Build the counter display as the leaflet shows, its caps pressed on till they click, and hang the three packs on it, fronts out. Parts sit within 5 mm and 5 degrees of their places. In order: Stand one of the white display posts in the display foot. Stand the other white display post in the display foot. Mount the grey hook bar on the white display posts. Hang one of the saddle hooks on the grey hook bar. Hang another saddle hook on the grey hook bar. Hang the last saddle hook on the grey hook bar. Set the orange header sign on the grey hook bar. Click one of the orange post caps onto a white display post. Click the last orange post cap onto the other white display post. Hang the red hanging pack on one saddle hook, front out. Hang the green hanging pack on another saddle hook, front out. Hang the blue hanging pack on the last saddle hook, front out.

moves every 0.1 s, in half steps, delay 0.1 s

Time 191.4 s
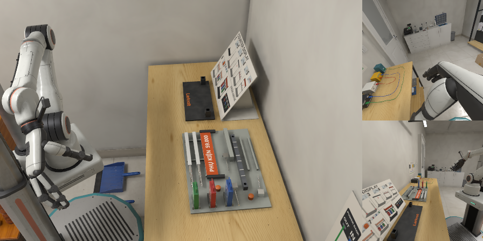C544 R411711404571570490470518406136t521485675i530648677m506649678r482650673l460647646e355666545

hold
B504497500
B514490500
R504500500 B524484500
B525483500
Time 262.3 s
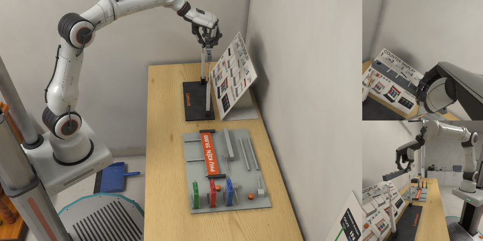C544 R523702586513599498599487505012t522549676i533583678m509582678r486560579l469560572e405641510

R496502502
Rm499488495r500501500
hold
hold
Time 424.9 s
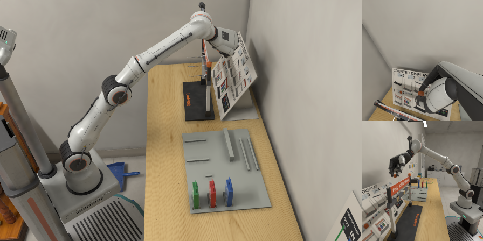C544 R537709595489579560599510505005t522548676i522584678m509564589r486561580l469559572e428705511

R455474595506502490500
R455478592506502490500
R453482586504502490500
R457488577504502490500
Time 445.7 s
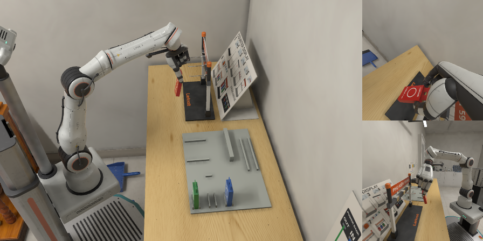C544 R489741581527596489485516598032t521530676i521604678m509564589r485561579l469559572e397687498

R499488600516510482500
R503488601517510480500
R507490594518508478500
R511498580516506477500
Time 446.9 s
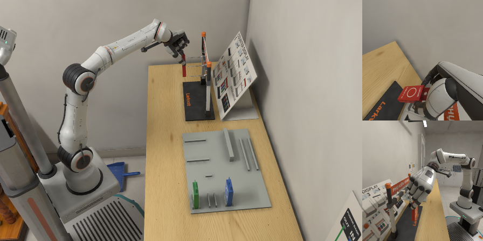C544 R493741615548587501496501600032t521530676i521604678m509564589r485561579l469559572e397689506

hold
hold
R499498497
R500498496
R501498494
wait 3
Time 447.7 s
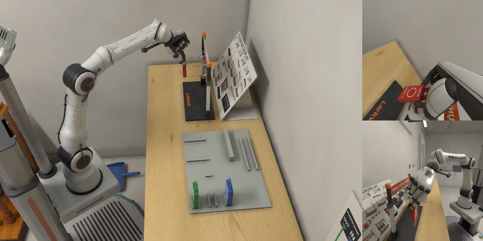C544 R494741615548587501496501600032t521530676i521604678m509564589r485561579l469559572e397689506

R500498496
R505500496500498500500
R509500494
R509502494
R509500494500498500500
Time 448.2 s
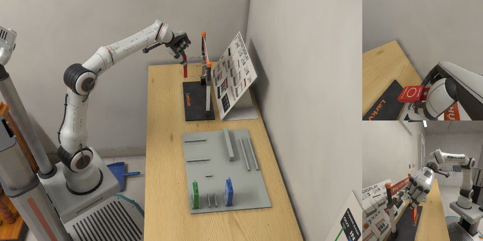C544 R495741614548588502495501600032t521530676i521604678m509564589r485561579l469559572e398689506

R509500496
R511498497
R511498497
R509498496
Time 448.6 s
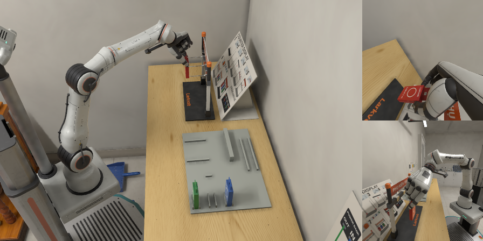C544 R497742614548588502494501600032t521530676i521604678m509564589r485561579l469559572e399690507

R509500496
R511498497
R511498497
R510498499
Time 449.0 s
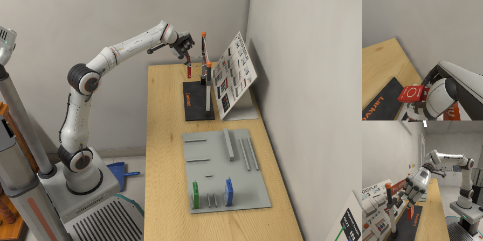C544 R500742614548588502495501600032t521530676i521604678m509564589r485561579l469559572e401691508

R508498498
R508498498
R510498499
R510498499
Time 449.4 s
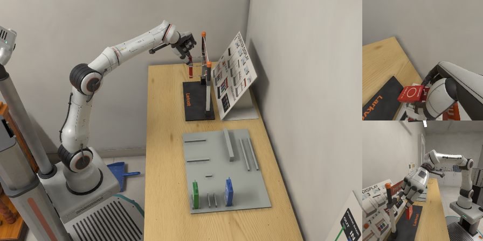C544 R502742614548588502495501600032t521530676i521604678m509564589r485561579l469559572e402691509

R511500497
R511498497
R511498497
R511498497
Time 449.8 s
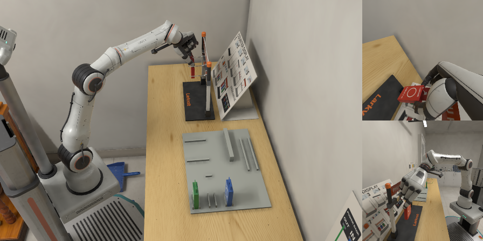C544 R505742614548588502495501600032t521530676i521604678m509564589r485561579l469559572e404692510

R511498497
R508498498
R508500498
R508500498
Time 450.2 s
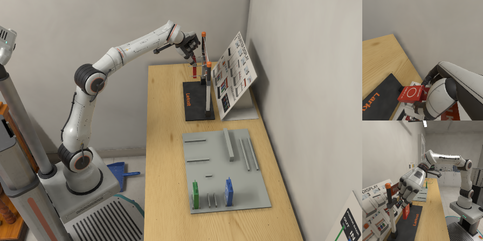C544 R507743614548588502495501600032t521530676i521604678m509564589r485561579l469559572e406693511

R508502498
R506502499
R501502498
hold
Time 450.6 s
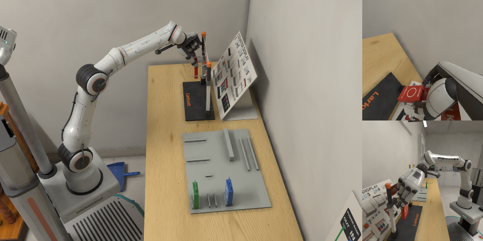C544 R509743614548588502495501600032t521530676i521604678m509564589r485561579l469559572e407694511

hold
hold
Rt501505499i500494499
Rt500501500i500499500
Rt500499500i500501500
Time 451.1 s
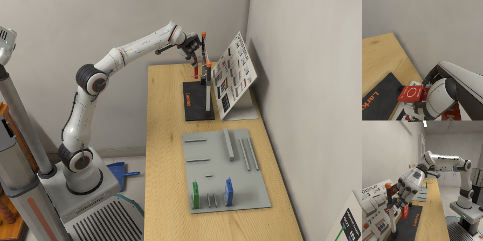C544 R508744614548588502495501600034t522529676i521605678m509564589r485561579l469559572e407694511

Rt500499500i501502500
Rt500498500i500502500
Rt500498500i500502500
Rt500493500i500506500m500498505r500499502l500499502
Ri500505500m500499508r500500505l500499505
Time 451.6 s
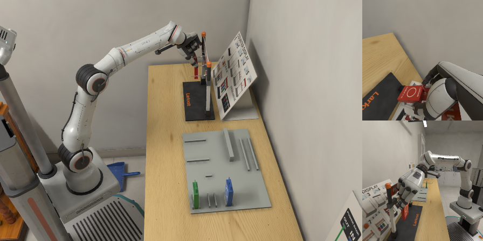C544 R508744614548588502495501600038t522527676i521608678m509564589r485561580l469559572e407694511

Rm500499508r500498506l501498505
Rm500500509r501495506l501497508
Rm500499508r500497506l501498506
Rm500499506r500498505l501499505
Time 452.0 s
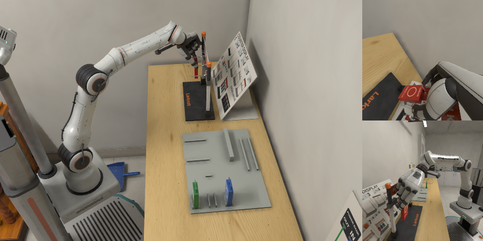C544 R508744614548588502495501600044t522521676i521612678m509562599r486558586l469557579e407694511

hold
Rr500500503
Rl501500501
R489494498r500501502
R469486497
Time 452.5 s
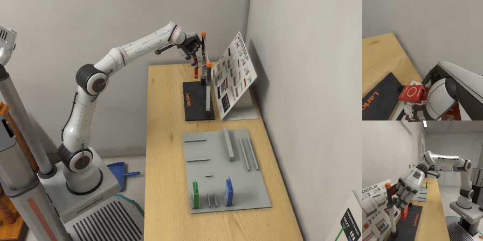C544 R508744614548588502495501600044t522521676i521612678m509561605r486556593l470555584e407694511

R448474493
R429464489499500502500
R426462475499498502500
R430466450498496503500
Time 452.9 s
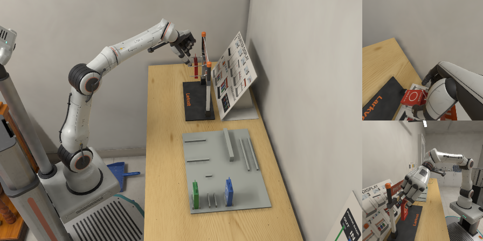C544 R496738613548588502494501600044t522521676i521612678m509561605r486557594l470555585e397689505

R444472423495496504500
R468482407492494505500
R489492397491494506500
R501498392491494506500
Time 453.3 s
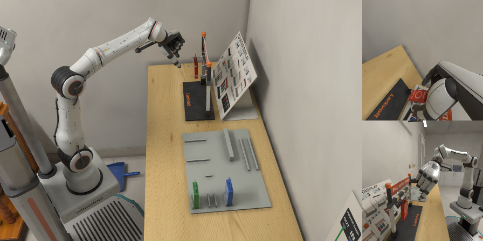C544 R487733599547588501491503600044t522521676i521612678m509561605r486557594l470555585e389686495

R508500392492496505500
R512502390492496505500
R513504392492496505500
R514506394
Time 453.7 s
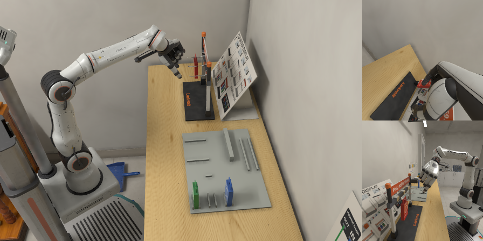C544 R488733574545589500486507599044t522521676i521612678m509561605r486557594l470555585e381684487

R515508392495498504500
R515506392495498504500
R514506394
R514508394494500501500
